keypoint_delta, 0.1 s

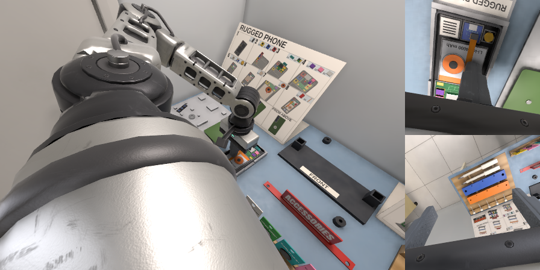R 333 -13 -256, 0 100 0, -40 0 92, 110. L 104 475 335, 0 100 0, -59 0 81, 0. Base. Head 66 49. Camera 508, 0 76 66, 100 0 0

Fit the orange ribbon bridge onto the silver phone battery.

R500500500 L500494500 E499500
